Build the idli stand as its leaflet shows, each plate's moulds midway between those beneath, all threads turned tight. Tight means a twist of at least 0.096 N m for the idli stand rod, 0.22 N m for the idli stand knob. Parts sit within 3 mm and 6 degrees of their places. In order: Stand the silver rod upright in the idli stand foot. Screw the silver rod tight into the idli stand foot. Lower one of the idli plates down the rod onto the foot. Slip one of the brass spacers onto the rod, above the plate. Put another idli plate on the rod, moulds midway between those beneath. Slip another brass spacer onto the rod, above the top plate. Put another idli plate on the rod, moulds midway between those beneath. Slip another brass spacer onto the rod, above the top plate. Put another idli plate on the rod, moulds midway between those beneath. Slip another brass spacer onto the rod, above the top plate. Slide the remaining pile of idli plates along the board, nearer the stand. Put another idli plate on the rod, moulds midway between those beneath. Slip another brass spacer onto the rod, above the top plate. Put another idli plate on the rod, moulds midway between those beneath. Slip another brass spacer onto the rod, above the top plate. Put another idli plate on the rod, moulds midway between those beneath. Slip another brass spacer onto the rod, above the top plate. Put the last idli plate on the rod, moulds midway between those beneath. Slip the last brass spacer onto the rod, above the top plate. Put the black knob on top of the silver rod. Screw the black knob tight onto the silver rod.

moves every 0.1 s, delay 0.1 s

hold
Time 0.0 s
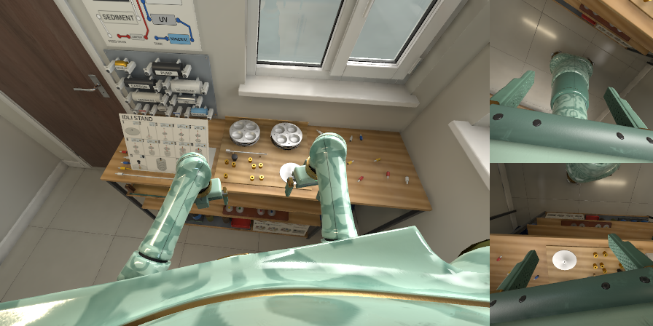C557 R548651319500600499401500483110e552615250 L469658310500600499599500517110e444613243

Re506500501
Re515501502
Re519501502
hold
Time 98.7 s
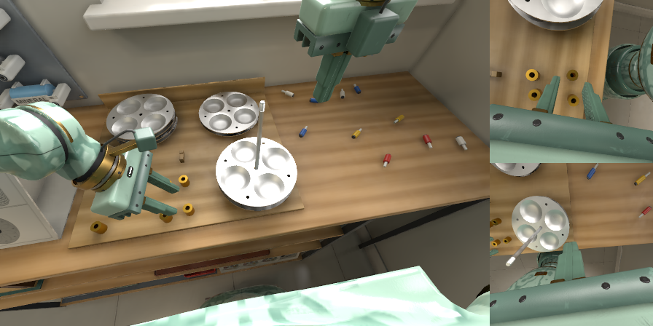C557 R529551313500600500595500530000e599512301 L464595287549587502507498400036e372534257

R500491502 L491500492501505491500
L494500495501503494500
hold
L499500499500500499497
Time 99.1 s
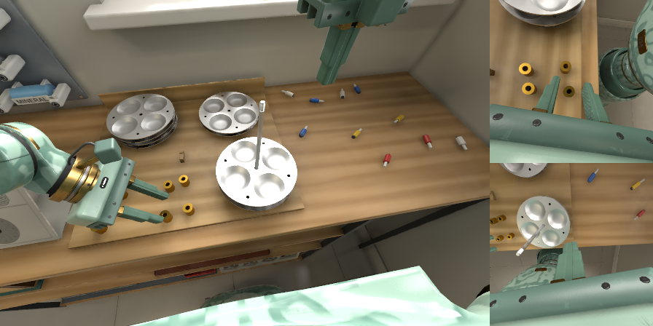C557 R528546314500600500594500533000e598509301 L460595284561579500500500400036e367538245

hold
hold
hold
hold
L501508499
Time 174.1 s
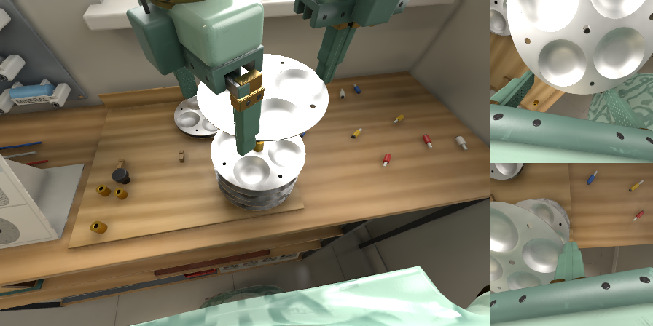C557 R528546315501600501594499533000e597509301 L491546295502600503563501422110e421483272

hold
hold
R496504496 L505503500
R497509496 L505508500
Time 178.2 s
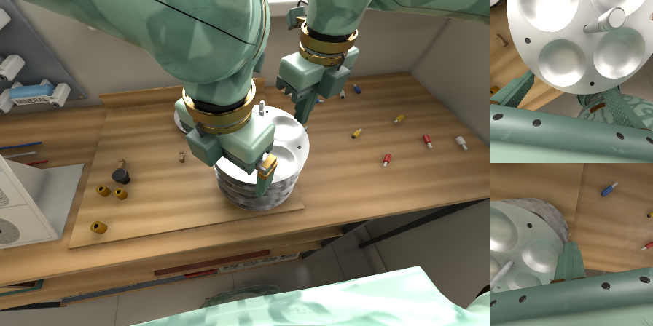C557 R526571319500600501584499554000e597522305 L494571291502600504578501438110e427490280

R502500500 L499499499501500499500
R501500500
hold
hold
R501495500 L497499496
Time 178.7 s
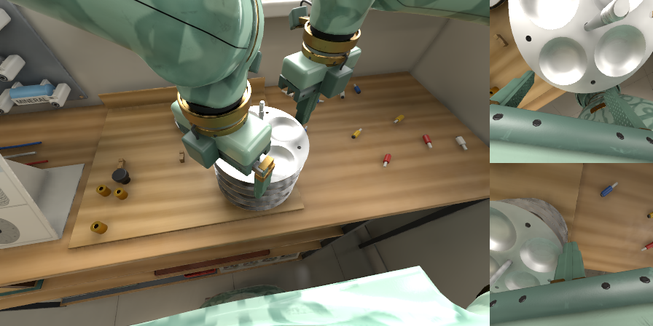C557 R527572320500600500584500554000e598523305 L494571291503600505578500438110e425490279

R502490500 L494498492500500500497
R502483498500502500500 L487499490
R502475497500504500500 L478501490499501500488
R502470494500507500500 L469505494499503501500
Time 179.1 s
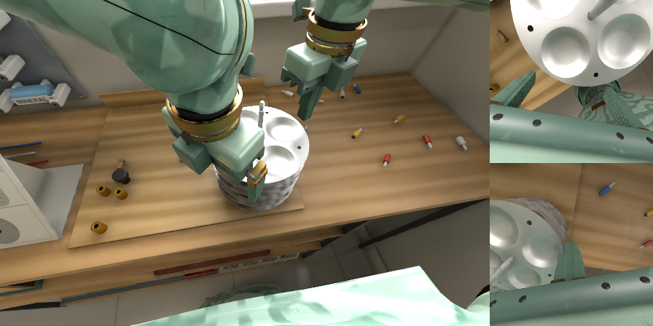C557 R528567320499600500585500552000e598521304 L491571288503600505578500438107e422489278

R501466491500509500500 L462508499499503501489
R501466490500510499500 L457511504499503501500
R500468491499510499500 L454513507499504501488
R500476493499508500500 L453514509499505501500
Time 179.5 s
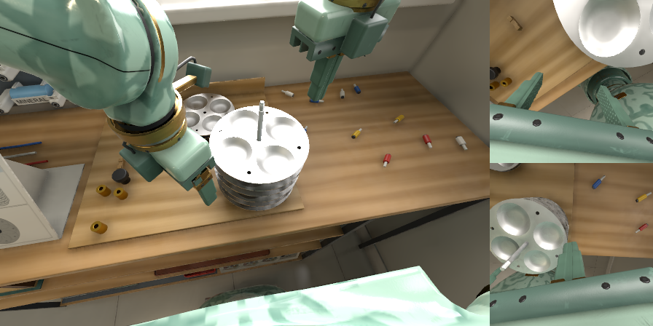C557 R528553317500600501591500541000e598513302 L475574288503600503576500434086e407493275

R501485495500505500500 L454514509499504501488
R501493497 L455513509500504502500
L454513509500504502489
L454514509499504501500
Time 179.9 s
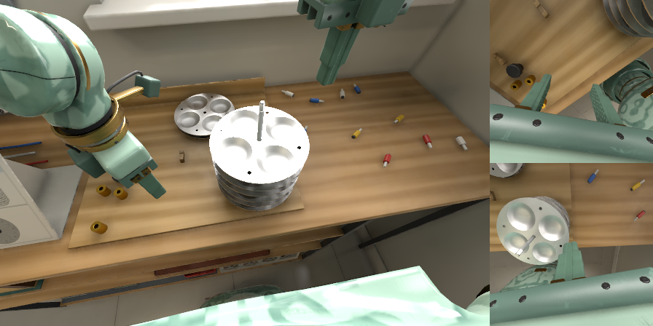C557 R529546315500600500594500533000e598510301 L454581292502600502571500429062e389503267

L454515509499504501491
L455516509500504502500
L459517508500503502494
L464518507499502501500
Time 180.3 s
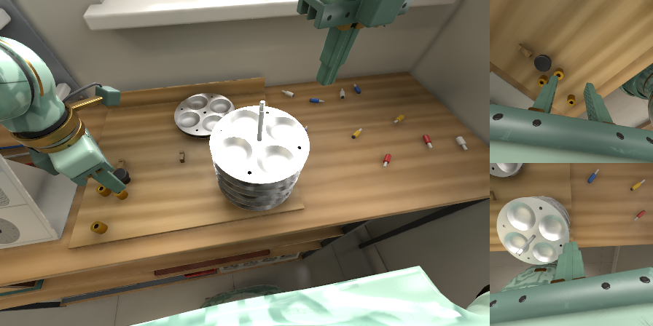C557 R528546314500600500594500534000e598510301 L434588296502600501566500425042e376514256

L468517506500502501500
L477513505
R500499499 L485508503500501501500
L493504501
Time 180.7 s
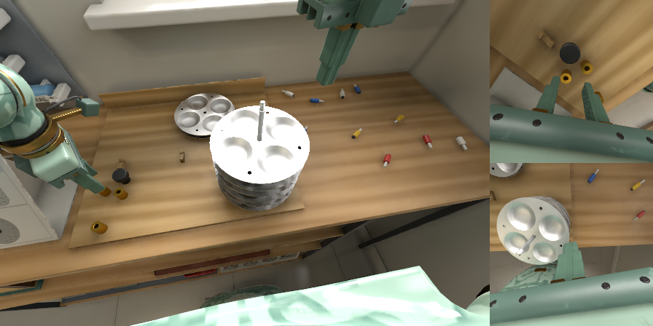C557 R528546315500600500594500534000e598510301 L421595299501600500564500423036e370521250

L498501501500500501497
L500499500500500501497
hold
hold
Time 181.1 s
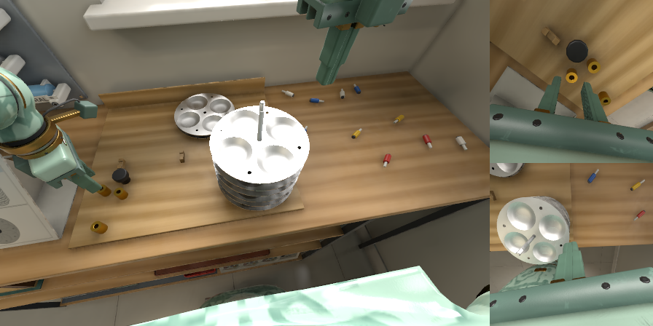C557 R528546314500600500594500534000e598509301 L419596300500600500564500423033e370522250

hold
L500508500
L500517500
L500521499e500508504
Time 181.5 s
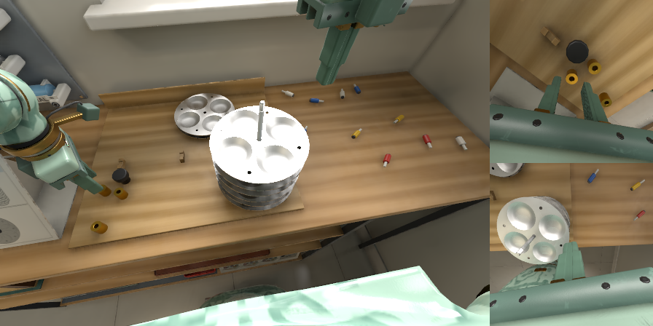C557 R528546314500600500594500534000e598509301 L419599300500600500564500423033e370522250

L500519499e500506503
L501513500e501504504
L501508499
hold
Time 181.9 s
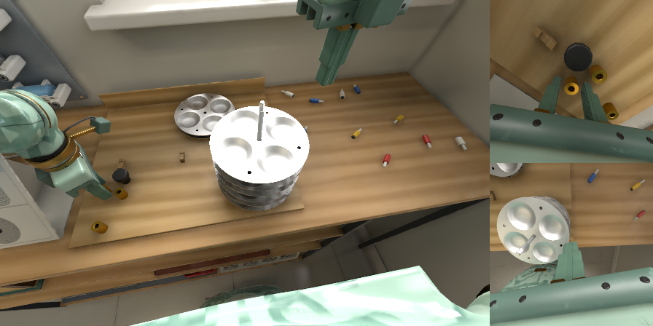C557 R528546314500600500594500534000e598509301 L419606300500600500563500423033e370525252

hold
L500499499501500499480
hold
L500500500500500500500
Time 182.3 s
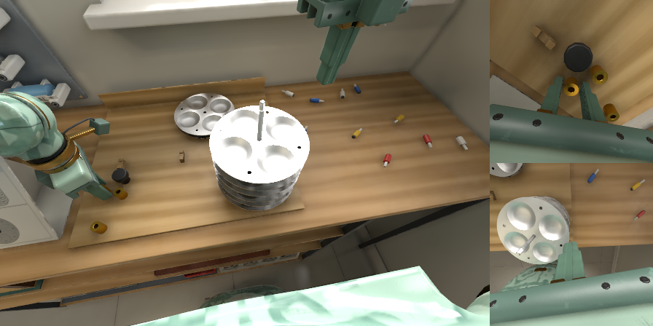C557 R528546314500600500594500534000e598509301 L419606299500600501564500423019e370525252

hold
R501499500 L500498500
R504499501 L501493500
R507498502 L503485500500500500490
